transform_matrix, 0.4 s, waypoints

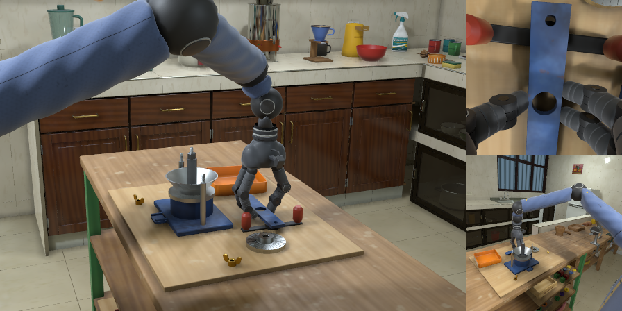R 873 -115 38, -2 0 -100, -100 4 2, 32, tips 0 -27 177, 15 27 178, -15 27 178. Base. Camera 207 -1338 616, 41 86 -30, 90 -43 2
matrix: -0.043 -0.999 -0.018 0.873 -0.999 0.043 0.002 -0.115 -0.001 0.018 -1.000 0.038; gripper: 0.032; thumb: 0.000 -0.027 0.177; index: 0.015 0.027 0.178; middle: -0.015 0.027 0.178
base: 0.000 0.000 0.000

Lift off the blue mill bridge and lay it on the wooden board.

matrix: -0.044 -0.999 -0.019 0.873 -0.999 0.044 0.001 -0.115 0.000 0.019 -1.000 0.071; gripper: 0.044; thumb: 0.000 -0.036 0.177; index: 0.015 0.036 0.178; middle: -0.015 0.037 0.178
